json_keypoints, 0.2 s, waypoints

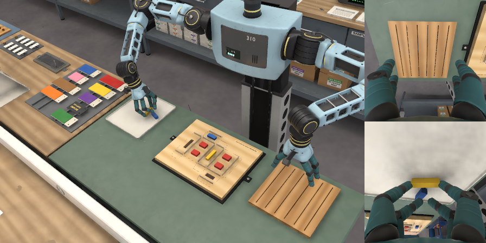R 320 -361 31, -6 35 -93, -99 -15 0, 48, tips 18 -31 131, 19 33 131, -19 13 127, -19 -12 127. L 414 355 152, 0 0 -100, -8 -100 0, 112, tips 18 66 131, 19 -66 131, -19 -66 131, -19 66 131. Base. Camera 1202 594 1124, -55 -48 -68, -58 81 -10
{"right": {"points": [326.7, -403.6, 143.3, 353.3, -356.0, 31.2, 286.2, -366.1, 31.5], "thumb": [18.3, -31.3, 131.0], "index": [18.6, 32.7, 131.2], "middle": [-18.6, 12.6, 126.7], "ring": [-18.6, -12.1, 126.6]}, "left": {"points": [414.4, 355.8, 272.0, 408.7, 289.6, 152.4, 419.2, 420.8, 151.7], "thumb": [18.2, 65.8, 131.2], "index": [18.6, -66.1, 130.9], "middle": [-18.6, -66.1, 131.2], "ring": [-18.6, 66.2, 130.9]}, "base": [0.0, 0.0, 0.000]}

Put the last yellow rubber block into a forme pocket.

{"right": {"points": [326.8, -403.7, 143.2, 345.7, -357.2, 31.2, 294.1, -364.9, 31.4], "thumb": [18.3, -3.0, 121.8], "index": [18.6, -10.3, 113.2], "middle": [-18.6, -6.7, 117.5], "ring": [-18.6, 7.0, 116.8]}, "left": {"points": [414.3, 355.8, 272.1, 408.6, 289.5, 152.4, 419.2, 420.8, 151.7], "index": [18.6, -66.4, 130.7], "middle": [-18.6, -65.2, 131.5], "ring": [-18.6, 65.4, 131.3]}}
